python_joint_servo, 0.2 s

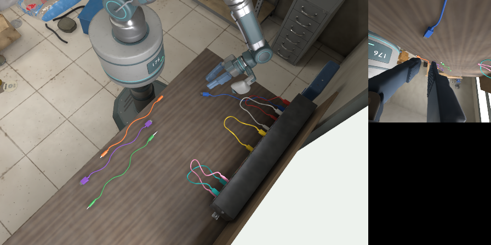R joints -11 51 95 149 -82 -10, 479 -44 108, -52 -62 -59, 69 -71 14, 21. Torso joints 258. Base. Camera 658 -610 1067, -18 34 -92, 87 50 1
arm.servo_j([-0.188, 0.898, 1.651, 2.599, -1.428, -0.182])
arm.gripper.move(0.021)
torso.move(0.258)
base.move(0.000, 0.000, 0.000)

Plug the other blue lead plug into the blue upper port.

arm.servo_j([-0.136, 0.923, 1.598, 2.690, -1.477, -0.138])
